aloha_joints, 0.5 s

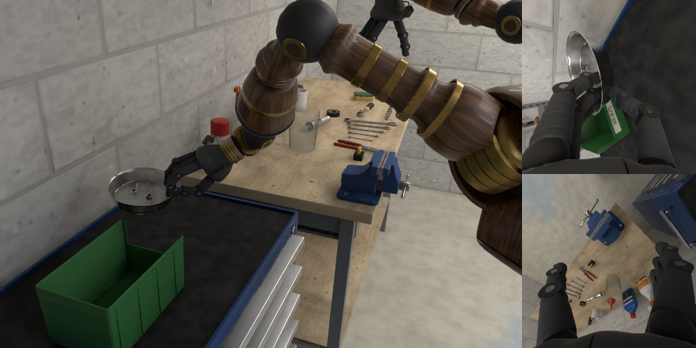R joints 111 -22 6 8 -115 -66, 667 26 388, 0 0 -100, 0 100 0, 126, tips 0 -75 145, 23 74 147, 0 74 147, -23 74 147. L joints -44 136 100 -121 62 -35, 551 651 138, 20 80 -56, 4 -58 -81, 0, tips 0 7 143, 23 -13 147, 0 -7 148, -23 -13 147. Torso joints 805. Camera -405 861 639, 82 -37 -43, -40 -92 2
[-0.763, 2.375, 1.751, -2.106, 1.090, -0.616, 0.00, 0.000, 0.007, 0.143, 0.023, -0.013, 0.147, 0.000, -0.007, 0.148, -0.023, -0.013, 0.147, 1.934, -0.383, 0.104, 0.148, -2.011, -1.147, 1.00, 0.000, -0.075, 0.145, 0.023, 0.074, 0.147, 0.000, 0.074, 0.147, -0.023, 0.074, 0.147, 0.805]

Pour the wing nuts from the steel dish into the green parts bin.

[-0.638, 2.271, 1.734, -2.155, 1.169, -0.587, 0.00, 0.000, -0.011, 0.133, 0.023, -0.001, 0.141, 0.000, 0.009, 0.140, -0.023, -0.001, 0.141, 1.961, -0.382, 0.056, 0.155, -1.986, -1.150, 1.00, 0.000, -0.075, 0.145, 0.023, 0.074, 0.147, 0.000, 0.074, 0.147, -0.023, 0.074, 0.147, 0.805]
